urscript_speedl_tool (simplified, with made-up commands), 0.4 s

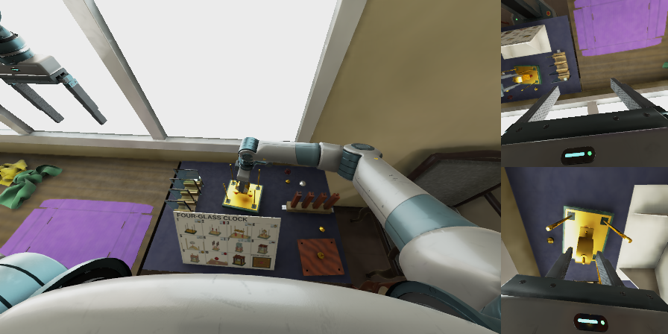R -36 702 404, -13 99 3, -21 0 -98, 58. L -519 329 416, 0 100 0, -100 0 7, 128. Base. Camera 1636, 0 81 58, 100 0 0

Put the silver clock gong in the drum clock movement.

right: speedl(in_tool([0.008, -0.016, -0.163, 0.00, 0.00, 0.00]), a=5)
right: rq_move(140)
left: speedl(in_tool([0.000, 0.000, 0.000, 0.00, 0.00, 0.00]), a=5)
left: rq_move(0)
set_base([0.000, 0.000, 0.000])
